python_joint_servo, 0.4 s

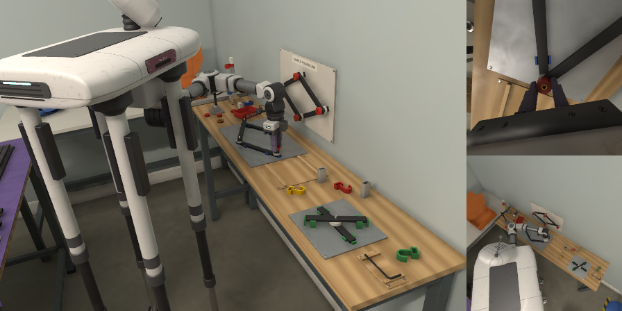R joints -3 90 87 121 88 92 163, 460 -351 48, -1 -1 -100, 98 -19 -1, 27. Torso joints 555. Base. Camera -803 -767 723, 80 38 -47, 39 -92 -9
arm.servo_j([-0.052, 1.567, 1.522, 2.115, 1.544, 1.606, 2.841])
arm.gripper.move(0.027)
torso.move(0.555)
base.move(0.000, 0.000, 0.000)

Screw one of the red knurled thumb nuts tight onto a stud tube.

arm.servo_j([-0.052, 1.567, 1.522, 2.116, 1.545, 1.605, 2.886])
arm.gripper.move(0.000)
